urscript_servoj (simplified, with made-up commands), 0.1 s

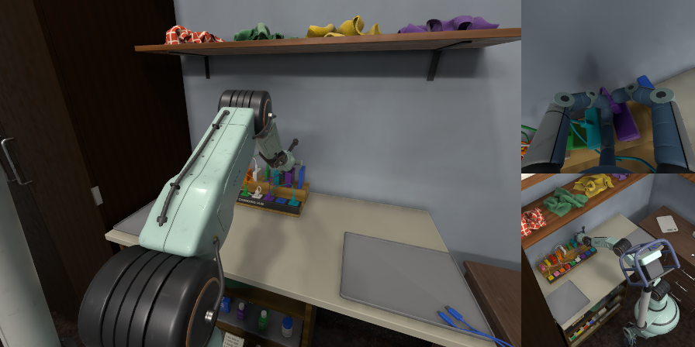R joints -7 52 71 39 -15 111, 834 70 163, 89 -4 -45, -40 -56 -73, 5, tips 0 -5 132, 16 4 132, -8 3 132. Torso joints 309. Base. Camera -150 -185 551, 85 35 -40, 38 -93 0
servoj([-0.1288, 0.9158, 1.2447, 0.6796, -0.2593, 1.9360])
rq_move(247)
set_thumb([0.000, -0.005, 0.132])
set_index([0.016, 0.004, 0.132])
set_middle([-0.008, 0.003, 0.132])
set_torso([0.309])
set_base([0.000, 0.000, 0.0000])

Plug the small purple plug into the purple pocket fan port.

servoj([-0.1144, 0.9009, 1.2583, 0.6275, -0.1910, 1.9892])
rq_move(255)
set_thumb([0.000, 0.000, 0.128])
set_index([0.005, 0.003, 0.126])
set_middle([0.002, -0.001, 0.125])
set_base([0.000, 0.000, -0.0001])
